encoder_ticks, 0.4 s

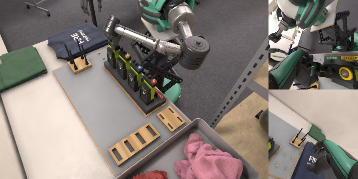R joints 109 44 -78 134 74 -92 79, 384 -45 274, 0 0 -100, 98 18 0, 47, tips 15 16 124, 21 78 126, 4 77 125, -13 77 122, -28 80 109. L joints 75 82 -62 128 127 -75 -87, 334 179 193, 21 -18 -96, 57 82 -3, 8, tips 18 -31 106, 18 -62 108, 6 -45 63, -10 -43 56, -22 -42 51. Torso joints 241. Base. Camera 487 920 786, -20 -58 -79, -94 33 0
3283,2547,1166,3573,2886,999,2946,47,15,16,124,21,78,126,4,77,125,-13,77,122,-28,80,109,2900,2977,1337,3508,3491,1196,1062,8,18,-31,106,18,-62,108,6,-45,63,-10,-43,56,-22,-42,51,241,0,0,2048

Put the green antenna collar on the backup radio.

3283,2547,1166,3573,2886,999,2946,47,15,16,124,21,78,126,4,78,125,-13,77,122,-28,79,109,2901,2978,1339,3508,3493,1194,1062,10,18,-29,106,18,-64,108,6,-44,63,-10,-43,56,-22,-42,51,241,0,0,2048
